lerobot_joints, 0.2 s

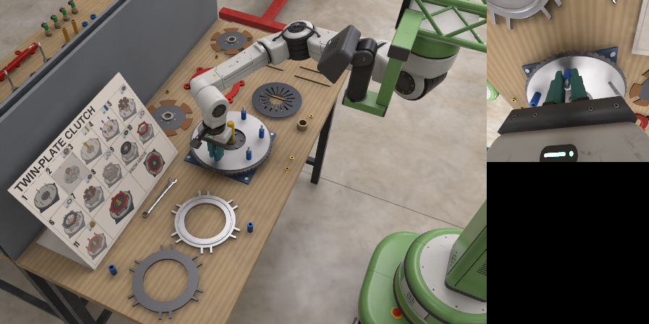R joints 23 77 -98 79 -101 80 -31, 823 179 82, 0 0 -100, 100 -2 0, 16. Torso joints 499. Base. Camera 350 1010 1250, 26 -56 -79, -91 -42 0
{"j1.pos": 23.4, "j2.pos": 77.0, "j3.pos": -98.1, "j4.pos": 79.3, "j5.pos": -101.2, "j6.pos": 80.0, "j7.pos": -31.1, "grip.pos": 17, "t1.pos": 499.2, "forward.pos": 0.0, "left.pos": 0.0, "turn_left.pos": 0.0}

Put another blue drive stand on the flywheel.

{"j1.pos": 23.3, "j2.pos": 76.5, "j3.pos": -98.4, "j4.pos": 78.8, "j5.pos": -101.6, "j6.pos": 79.4, "j7.pos": -31.3, "grip.pos": 0, "t1.pos": 499.2, "forward.pos": -0.1, "left.pos": 0.0, "turn_left.pos": 0.0}
